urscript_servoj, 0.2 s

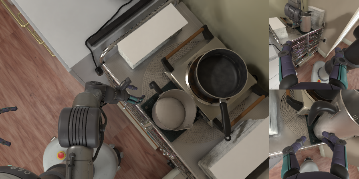R joints 105 -11 4 85 98 50 31, 396 -232 866, 27 -70 -66, -66 -63 41, 32, tips 0 -22 96, 8 21 97, -8 21 97. L joints 129 74 14 140 10 -20 -40, 209 96 984, 11 -93 -34, -99 -13 2, 83, tips 0 50 96, 8 -49 97, -8 -49 97. Torso joints 360. Camera 267 -242 1741, 16 3 -99, 22 -98 1
servoj([1.8345, -0.1975, 0.0709, 1.4786, 1.7187, 0.8701, 0.5369]) # right
rq_move(156) # right
set_thumb([0.000, -0.022, 0.096]) # right
set_index([0.008, 0.021, 0.097]) # right
set_middle([-0.008, 0.021, 0.097]) # right
servoj([2.2490, 1.2860, 0.2490, 2.4370, 0.1712, -0.3412, -0.6989]) # left
rq_move(0) # left
set_thumb([0.000, 0.050, 0.096]) # left
set_index([0.008, -0.049, 0.097]) # left
set_middle([-0.008, -0.049, 0.097]) # left
set_torso([0.360])

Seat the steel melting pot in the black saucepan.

servoj([1.7843, -0.1532, 0.0518, 1.3894, 1.7115, 0.8592, 0.4777]) # right
set_index([0.008, 0.022, 0.097]) # right
set_middle([-0.008, 0.022, 0.097]) # right
servoj([2.2502, 1.2864, 0.2477, 2.4372, 0.1706, -0.3416, -0.6987]) # left
